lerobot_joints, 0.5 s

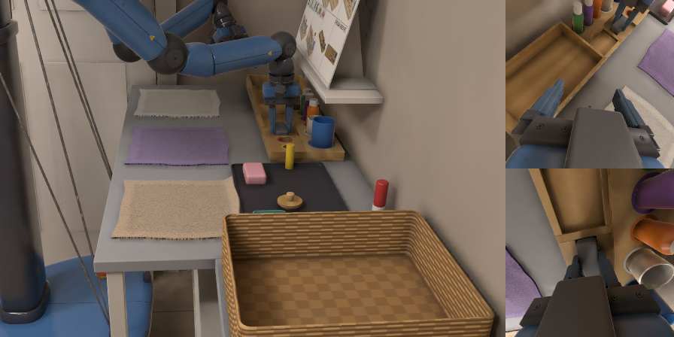R joints -26 38 57 -1 -92 -65, 604 32 34, 4 0 -100, 100 1 4, 33. L joints 33 14 101 45 -109 -73, 521 323 126, 36 -56 -74, -84 -54 0, 94. Torso joints 649. Base. Camera 361 -1495 624, 10 90 -42, 99 -9 4
{"right_j1.pos": -25.7, "right_j2.pos": 37.7, "right_j3.pos": 56.8, "right_j4.pos": -1.1, "right_j5.pos": -92.3, "right_j6.pos": -65.0, "right_grip.pos": 35, "left_j1.pos": 32.9, "left_j2.pos": 14.4, "left_j3.pos": 100.8, "left_j4.pos": 44.8, "left_j5.pos": -108.6, "left_j6.pos": -73.0, "left_grip.pos": 100, "t1.pos": 649.0, "forward.pos": 0.0, "left.pos": 0.0, "turn_left.pos": 0.0}

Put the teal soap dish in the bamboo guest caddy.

{"right_j1.pos": -25.7, "right_j2.pos": 37.7, "right_j3.pos": 56.8, "right_j4.pos": -1.1, "right_j5.pos": -92.3, "right_j6.pos": -65.0, "right_grip.pos": 51, "left_j1.pos": 32.9, "left_j2.pos": 14.4, "left_j3.pos": 100.8, "left_j4.pos": 44.8, "left_j5.pos": -108.6, "left_j6.pos": -73.0, "left_grip.pos": 100, "t1.pos": 648.9, "forward.pos": -0.1, "left.pos": 0.1, "turn_left.pos": 0.0}
